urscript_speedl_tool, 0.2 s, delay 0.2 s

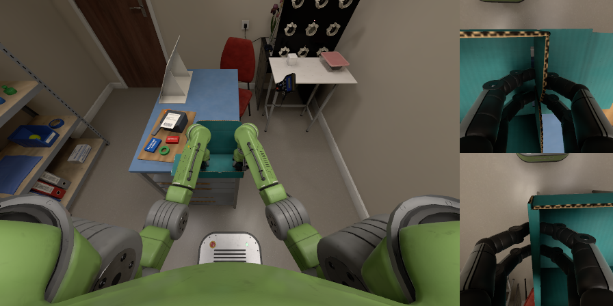R 63 700 375, 0 100 1, -100 0 1, 4, tips 18 -10 144, 18 9 143, -18 10 143, -18 -10 143. L -156 713 391, -13 99 3, -99 -14 3, 0, tips 18 6 146, 18 -7 146, -18 -7 145, -18 6 146. Base. Head 0 57. Camera 1571, 0 84 54, 100 0 0

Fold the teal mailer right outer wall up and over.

speedl(in_tool([-0.002, 0.000, 0.001, 0.00, 0.00, 0.00]), a=5) # right
rq_move(236) # right
set_thumb([0.000, -0.010, 0.001]) # right
set_index([0.000, 0.009, 0.001]) # right
set_middle([0.000, 0.010, 0.001]) # right
set_ring([0.000, -0.005, 0.001]) # right
speedl(in_tool([-0.003, 0.000, 0.002, 0.00, 0.00, 0.00]), a=5) # left
rq_move(249) # left
set_thumb([0.000, 0.017, -0.001]) # left
set_index([0.000, -0.014, -0.001]) # left
set_middle([0.000, -0.007, -0.003]) # left
set_ring([0.000, 0.014, -0.001]) # left
set_base([0.000, 0.000, 0.00])
set_head([0.00, 0.00])
